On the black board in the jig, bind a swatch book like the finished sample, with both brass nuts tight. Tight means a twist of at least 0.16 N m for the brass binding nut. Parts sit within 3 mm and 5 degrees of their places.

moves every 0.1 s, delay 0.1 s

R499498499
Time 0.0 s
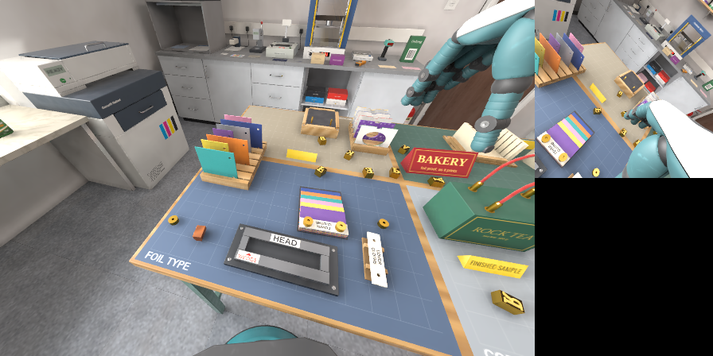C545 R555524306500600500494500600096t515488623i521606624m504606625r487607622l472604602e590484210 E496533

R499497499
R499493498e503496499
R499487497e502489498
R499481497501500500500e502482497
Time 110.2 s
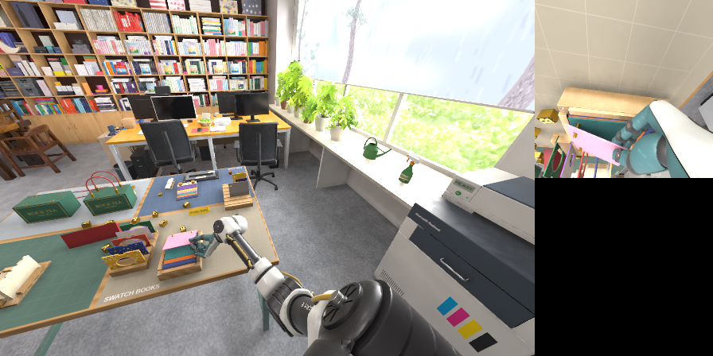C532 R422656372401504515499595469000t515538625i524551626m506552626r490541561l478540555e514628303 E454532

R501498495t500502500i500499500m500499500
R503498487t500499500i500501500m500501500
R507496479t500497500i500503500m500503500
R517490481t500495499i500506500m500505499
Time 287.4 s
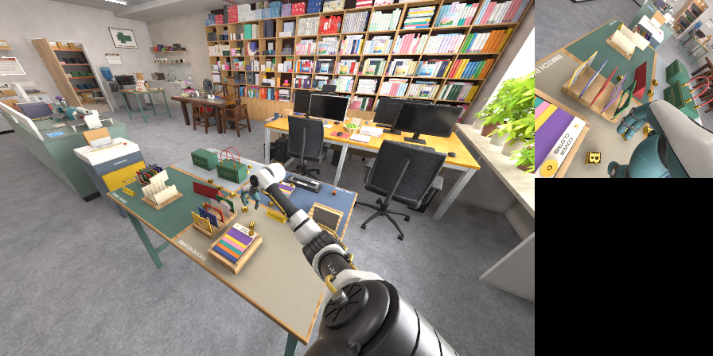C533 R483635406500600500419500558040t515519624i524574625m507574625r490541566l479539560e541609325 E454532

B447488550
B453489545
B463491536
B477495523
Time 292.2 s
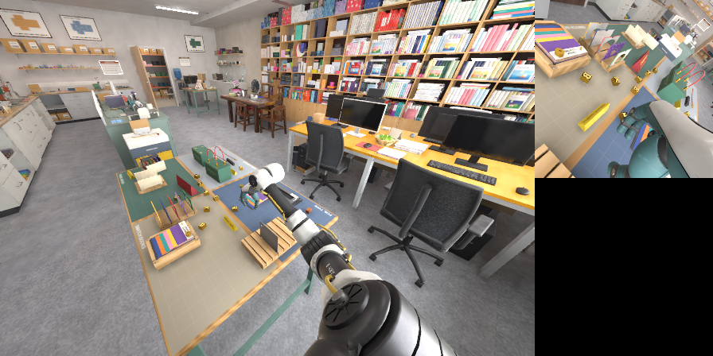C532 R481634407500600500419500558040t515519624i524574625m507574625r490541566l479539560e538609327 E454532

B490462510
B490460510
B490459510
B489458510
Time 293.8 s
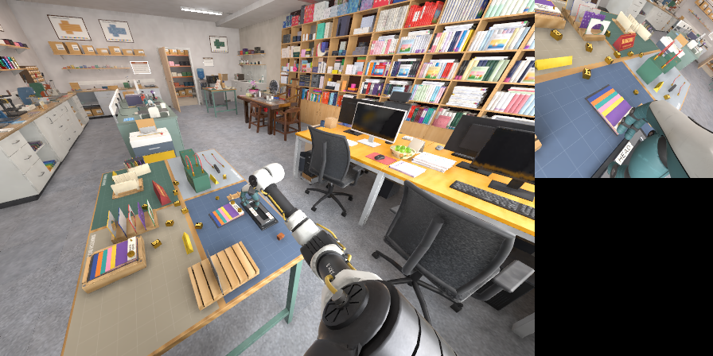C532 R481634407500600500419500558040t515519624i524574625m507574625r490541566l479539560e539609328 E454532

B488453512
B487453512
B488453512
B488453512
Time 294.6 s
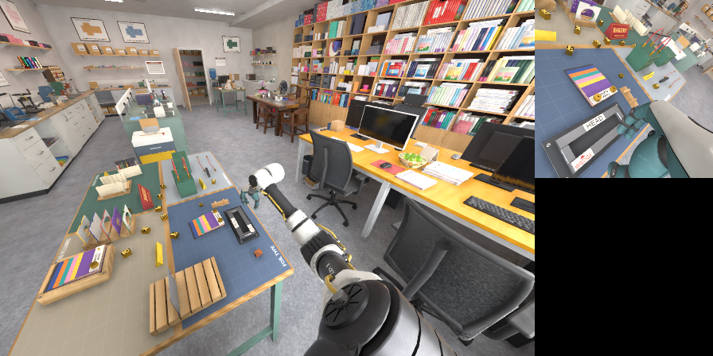C532 R481634407500600500419500558040t515519624i524574625m507574625r490541566l479539560e537609327 E454532

B489454512
B489454511
B488455511
B488455511
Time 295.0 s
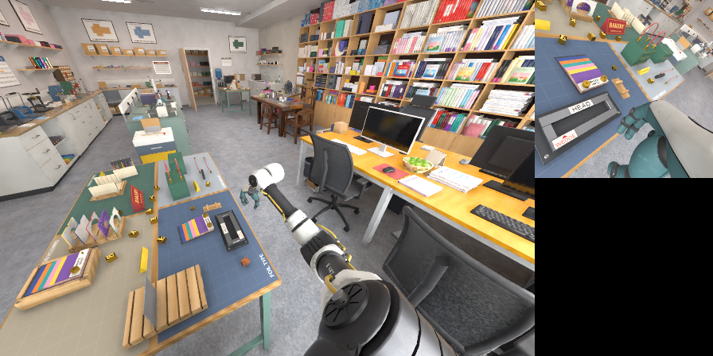C532 R481634407500600500419500558040t515519624i524574625m507574625r490541566l479539560e539609328 E454532

B489456511
B489457511
B489457511
B489458510
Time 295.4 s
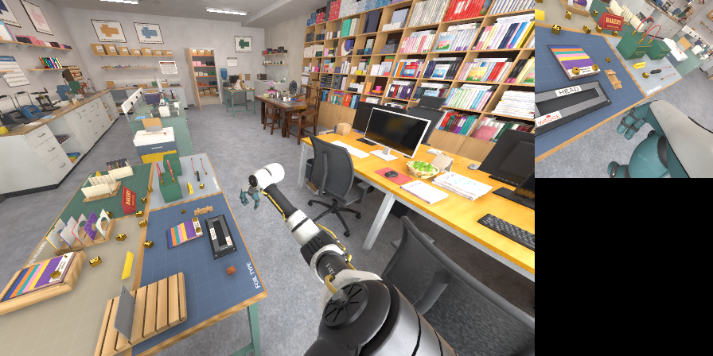C532 R481634407500600500419500558040t515519624i524574625m507574625r490541566l479539560e537609327 E454532

B490459510
B490460510
B490461510
B490462510
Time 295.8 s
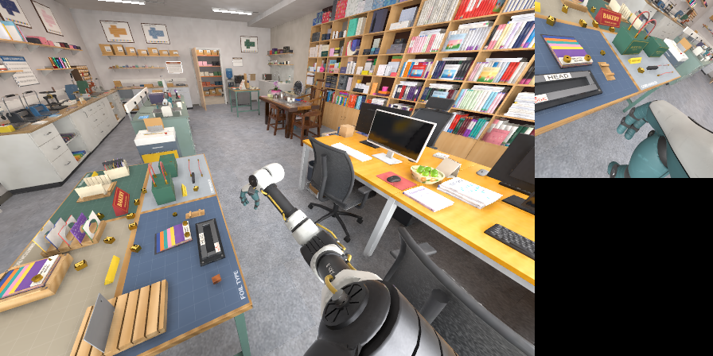C532 R481634407500600500419500558040t515519624i524574625m507574625r490541566l479539560e537609326 E454532

B490462509
B491464509
B491465509
B491466508
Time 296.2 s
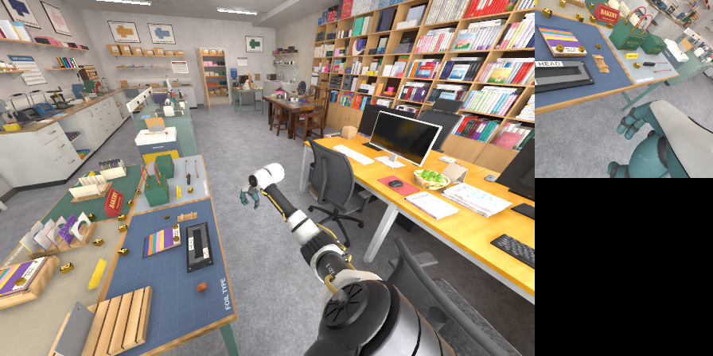C532 R481634407500600500419500558040t515519624i524574625m507574625r490541566l479539560e537609327 E454532

B492467508
B492468508
B492470508
B492471507
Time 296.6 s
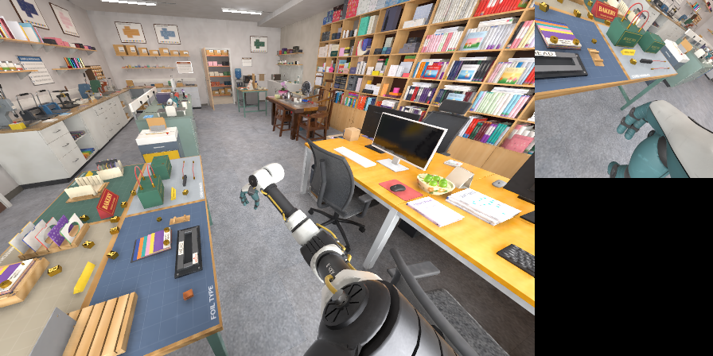C532 R481634407500600500419500558040t515519624i524574625m507574625r490541566l479539560e539609327 E454532

B493472507
B493473506
B494475506
B494477506
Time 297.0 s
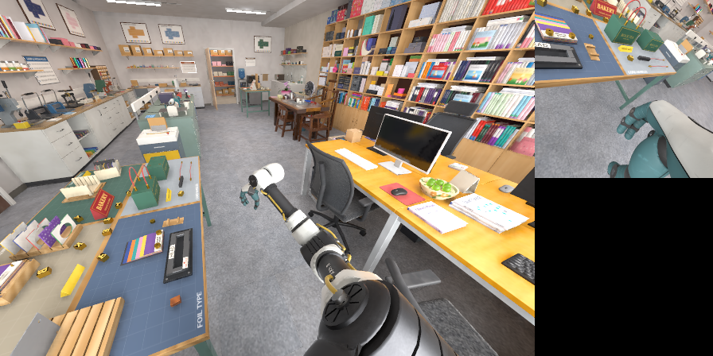C532 R481634407500600500419500558040t515519624i524574625m507574625r490541566l479539560e538609327 E454532

B494478506
B494479505
B495481505
B496483504
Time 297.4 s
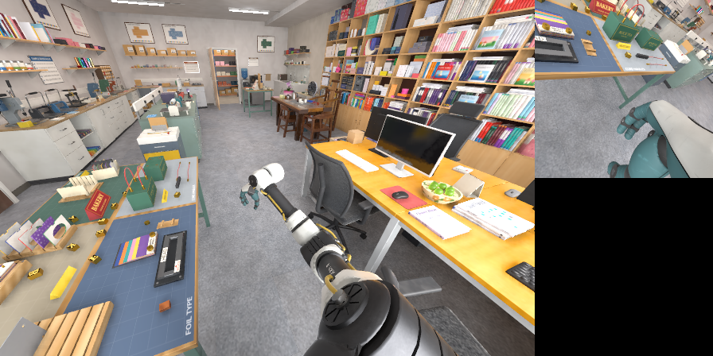C532 R481634407500600500419500558040t515519624i524574625m507574625r490541566l479539560e537609326 E454532

B496484504
B496485504
B496487504
B497489503
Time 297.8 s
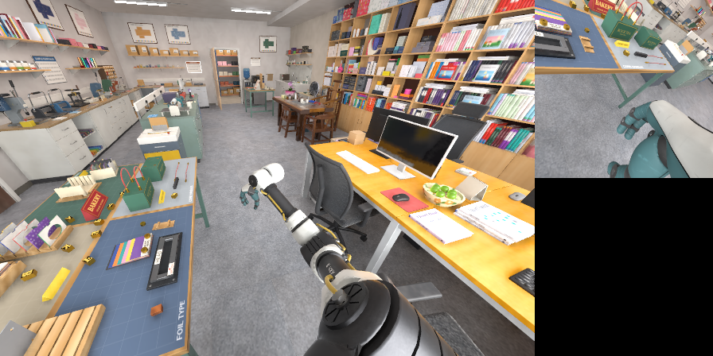C532 R481634407500600500419500558040t515519624i524574625m507574625r490541566l479539560e538609327 E454532

B498490502
B498492502
B498494501
B499495501
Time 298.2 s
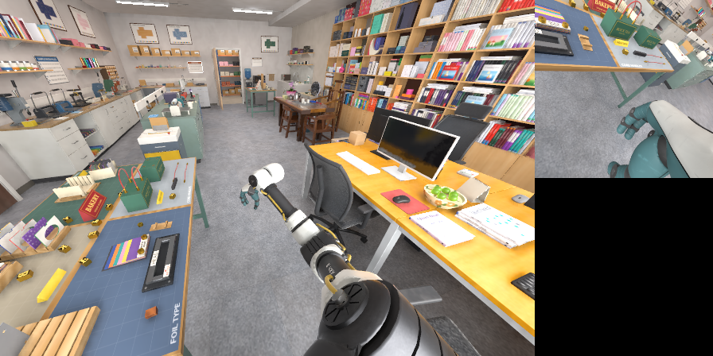C532 R481634407500600500419500558040t515519624i524574625m507574625r490541566l479539560e537609326 E454532

B499497501
hold
hold
hold
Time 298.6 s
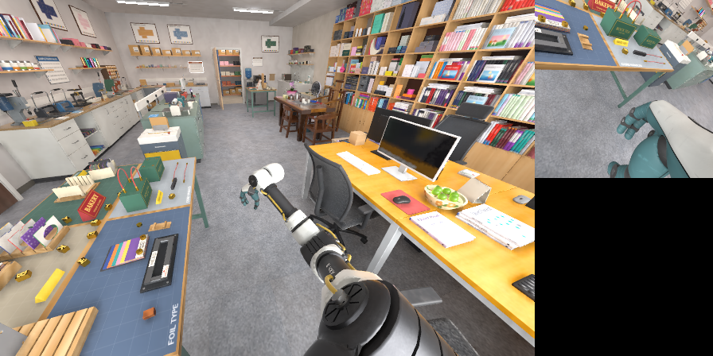C532 R481634407500600500419500558040t515519624i524574625m507574625r490541566l479539560e537609326 E454532

B501498503
B502493510
B503486518
B505479527
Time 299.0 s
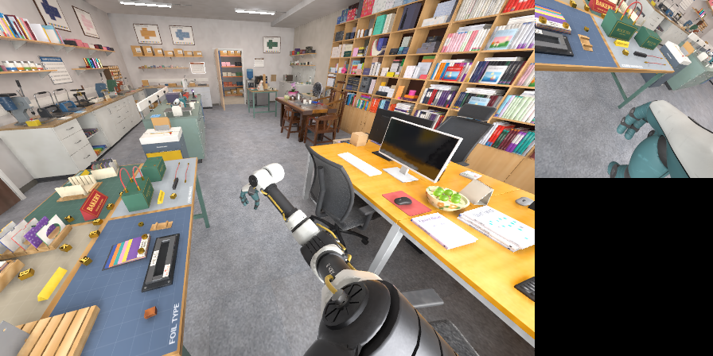C532 R481634407500600500419500558040t515519624i524574625m507574625r490541566l479539560e538609328 E454532

B508473535
B510467543
B511463550
B513458556
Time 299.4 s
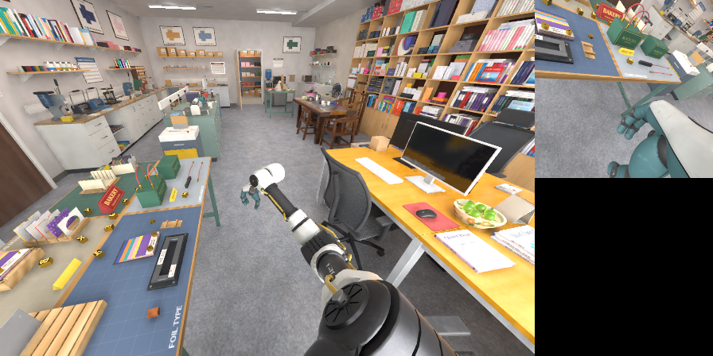C532 R482634408500600500419500559040t515519624i524574625m507574625r490541566l479539560e537609330 E454532

B515454562
B516450568
B517447571
B518444574
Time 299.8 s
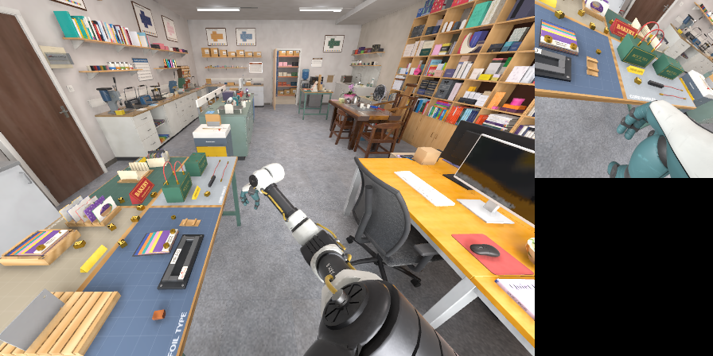C532 R481634407500600500419500558040t515519624i524574625m507574625r490541566l479539560e537609327 E454532

B519443577
B519443577
B519442579
B519443577
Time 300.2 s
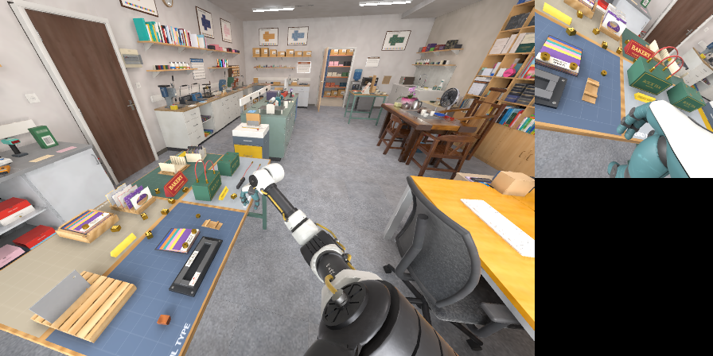C532 R481634407500600500419500558040t515519624i524574625m507574625r490541566l479539560e536609331 E454532

B518445575
B517447571
B516449568
B515452564
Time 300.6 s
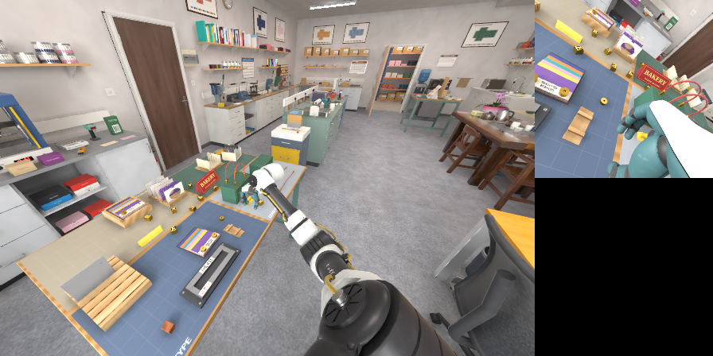C532 R481634407500600500419500558040t515519624i524574625m507574625r490541566l479539560e537609326 E454532

B514457558
B512462552
B510466546
B508471538
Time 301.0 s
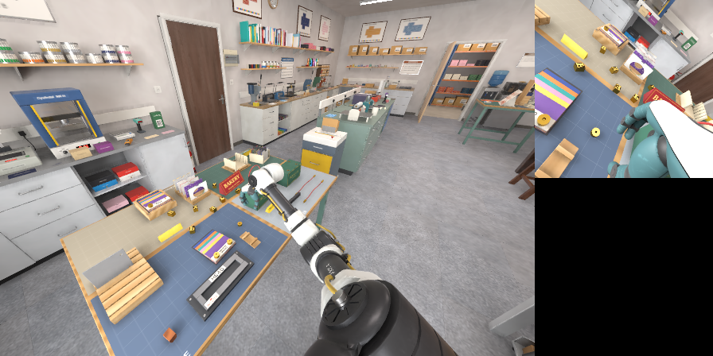C532 R481634406500600500419500558040t515519624i524574625m507574625r490541566l479539560e537609326 E454532

B507477530
B505484522
B502491513
hold
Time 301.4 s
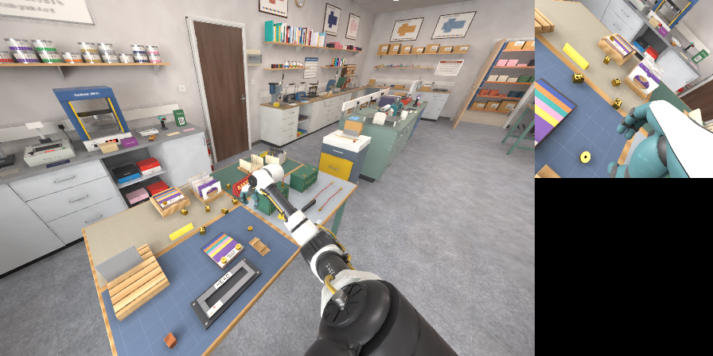C533 R481635406500600500419500558040t515519624i524574625m507574625r490541566l479539560e537609325 E454532

hold
hold
hold
hold
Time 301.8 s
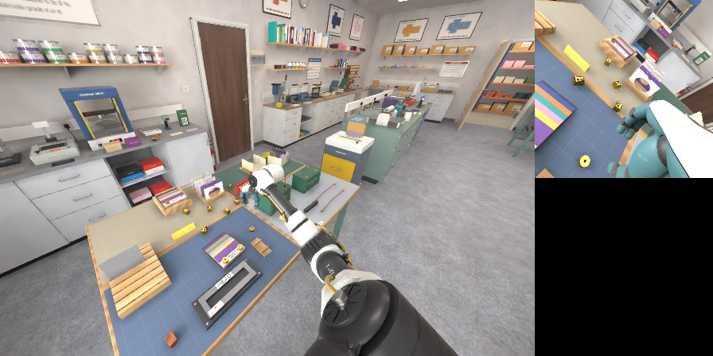C532 R481634407500600500419500558040t515519624i524574625m507574625r490541566l479539560e538609327 E454532

R500510500
R500521499
R500532497
R500535498
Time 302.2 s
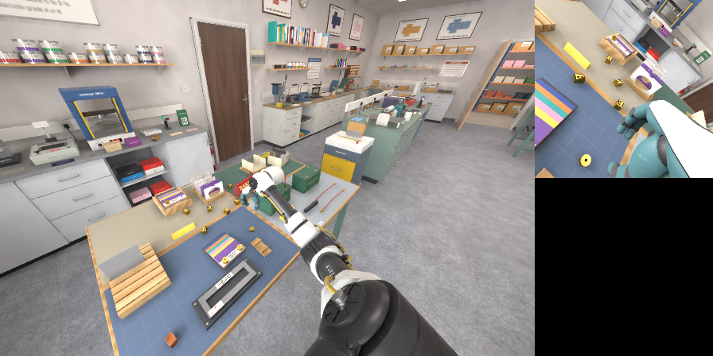C532 R481640407500600500419500558040t515519624i524574625m507574625r490541566l479539560e537611325 E454532

R500538498
R500538499
R501534499
R500527498
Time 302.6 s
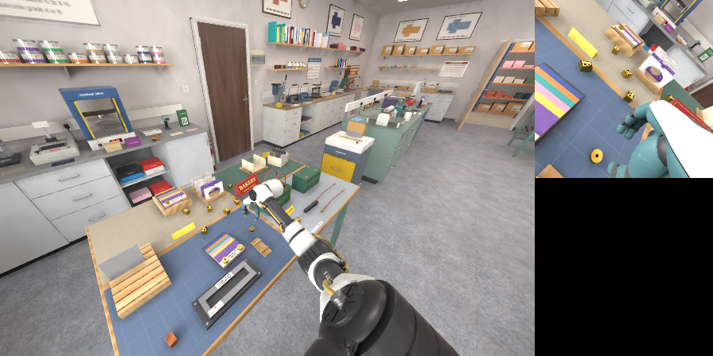C532 R481656407500600500419500558040t515519624i524574625m507574625r490541566l479539560e534615322 E454532

R500514498
R500504498
hold
hold
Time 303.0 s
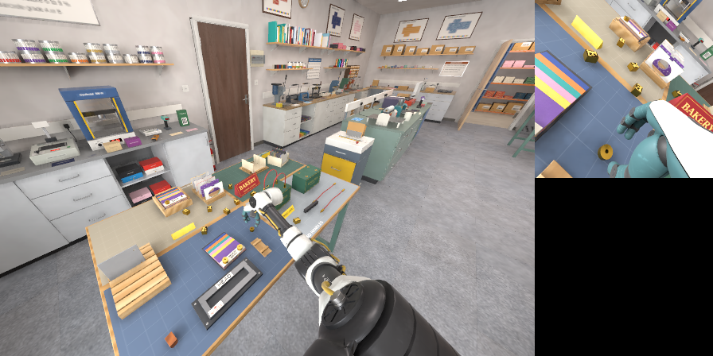C532 R481662407500600500419500558040t515519624i524574625m507574625r490541566l479539560e534616321 E454532

hold
hold
R500497498
R500496498
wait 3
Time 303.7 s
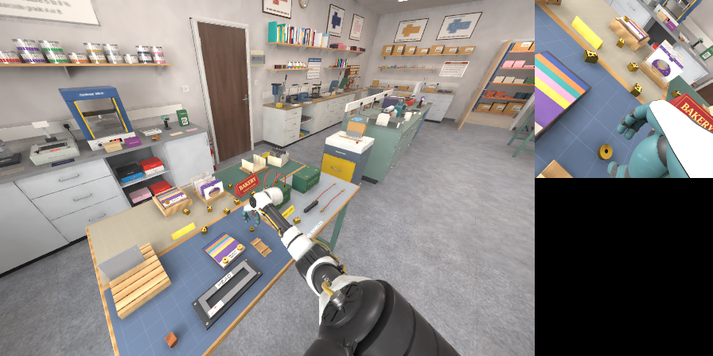C532 R481662407500600500419500558040t515519624i524574625m507574625r490541566l479539560e534616321 E454532

R499510498
R498521498
R498523497
R499516498
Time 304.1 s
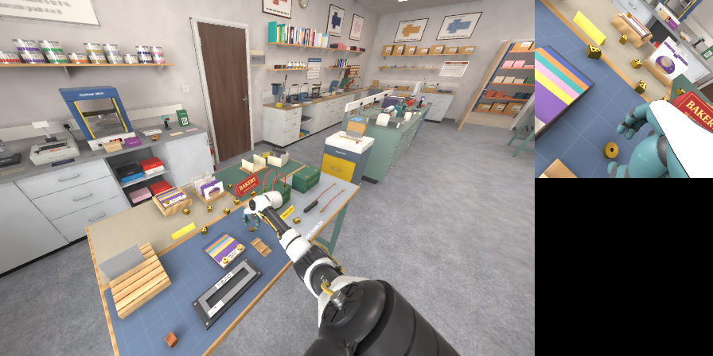C532 R481668407500600500419500558040t515519624i524574625m507574625r490541566l479539560e532617320 E454532

R500512498
R501509498
R500504499
R500501499
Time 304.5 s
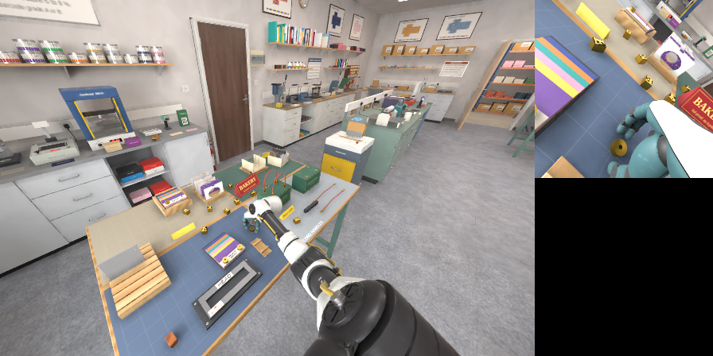C532 R481673406500600500419500558040t515519624i524574625m507574625r490541566l479539560e530617319 E454532

hold
R500499498
hold
Rt500505500i500495500m500495500
hold
Rt500505500i500494500m500495500
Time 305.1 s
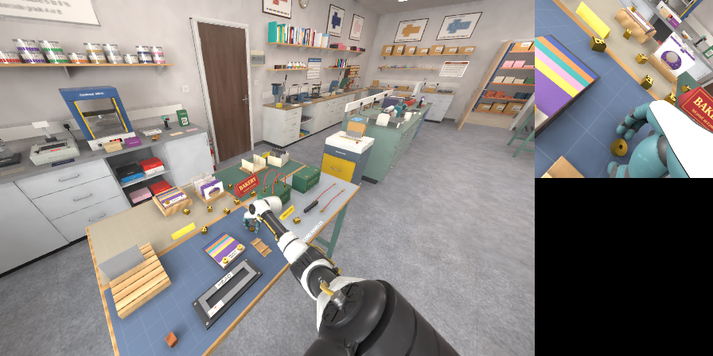C532 R481673407500600500419500558034t515521625i524570626m507570625r490541566l479539560e530617320 E454532

Rt500505500i500494500m500495500
Rt500505500i500494500m500495500
Rt500506500i500494500m500495500
Rt500506500i500494500m500495500
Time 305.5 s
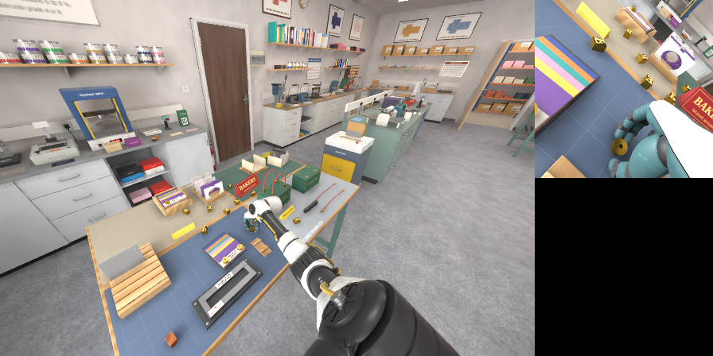C532 R481673407500600500419500558026t515524625i524564626m507565625r490541566l479539560e530617320 E454532

Rt500507500i500494500m500495500
Rt500507500i500494500m500494500
Rt500503499i499499499m500497499
Rt501508498i499497499
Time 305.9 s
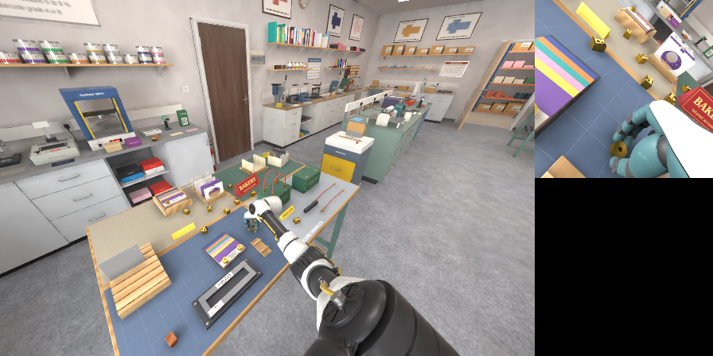C532 R481673407500600500419500558018t515527626i524558626m507560626r490541566l479539560e530617320 E454532

Rt501513496i499496498m499497497r500500497l500501498
Rt501516496i499494498m499495498l501500497
Rr500500497l501501497
Rm500494498r500500497l501501498
